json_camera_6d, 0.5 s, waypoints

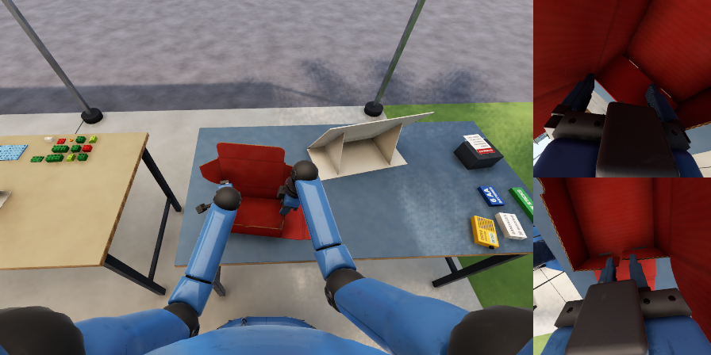R 64 109 875, -21 55 81, 10 -81 57, 27. L -148 76 898, -16 6 98, 17 98 -3, 94. Base. Head 0 54. Camera 1634, 0 -59 -81
{"right": {"position": [0.064, 0.109, 0.875], "rotation": [-0.974, -0.198, -0.112, 0.099, -0.813, 0.574], "gripper": 0.027}, "left": {"position": [-0.148, 0.076, 0.898], "rotation": [0.971, -0.167, 0.172, 0.174, 0.984, -0.029], "gripper": 0.094}, "base": [0.000, 0.000, 0.000], "head": [-0.001, 0.943]}

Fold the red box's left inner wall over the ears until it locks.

{"right": {"position": [0.065, 0.112, 0.879], "rotation": [-0.974, -0.200, -0.108, 0.101, -0.808, 0.580], "gripper": 0.028}, "left": {"position": [-0.155, 0.081, 0.907], "rotation": [0.995, 0.019, 0.096, -0.015, 0.999, -0.044], "gripper": 0.094}, "base": [0.000, 0.000, 0.001], "head": [0.001, 0.943]}
